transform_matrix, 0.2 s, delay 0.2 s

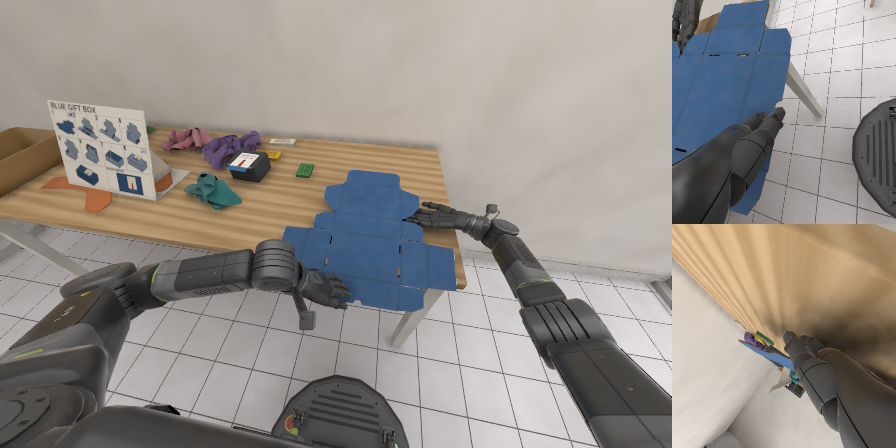R 659 -165 907, 30 73 62, 24 57 -79, 30, tips 56 103 74, 27 144 97, 4 153 102, -17 142 101, -39 121 88. L 299 112 810, -20 23 -95, -62 73 30, 30, tips 56 -104 74, 27 -144 97, 5 -154 102, -18 -144 97, -39 -120 88. Base. Head 10 45. Camera 101 13 1358, 66 12 -74, 17 -99 -1
right matrix: 0.924 0.239 0.300 0.659 -0.383 0.568 0.728 -0.165 0.004 -0.788 0.616 0.907; gripper: 0.030; thumb: 0.056 0.103 0.074; index: 0.027 0.144 0.097; middle: 0.004 0.153 0.102; ring: -0.017 0.142 0.101; little: -0.039 0.121 0.088
left matrix: -0.761 -0.618 -0.197 0.299 -0.648 0.727 0.225 0.112 0.004 0.299 -0.954 0.810; gripper: 0.030; thumb: 0.056 -0.104 0.074; index: 0.027 -0.144 0.097; middle: 0.005 -0.154 0.102; ring: -0.018 -0.144 0.097; little: -0.039 -0.120 0.088
base: 0.000 0.000 0.000
head: 0.168 0.781

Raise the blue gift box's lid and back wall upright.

right matrix: 0.923 0.238 0.302 0.668 -0.384 0.566 0.729 -0.142 0.003 -0.789 0.614 0.906; thumb: 0.056 0.103 0.075; middle: 0.004 0.153 0.103; ring: -0.018 0.145 0.097; little: -0.040 0.123 0.085
left matrix: -0.761 -0.617 -0.200 0.299 -0.648 0.726 0.228 0.112 0.004 0.303 -0.953 0.809; thumb: 0.056 -0.103 0.075; middle: 0.004 -0.152 0.103; ring: -0.018 -0.145 0.097; little: -0.040 -0.123 0.085
head: 0.165 0.780
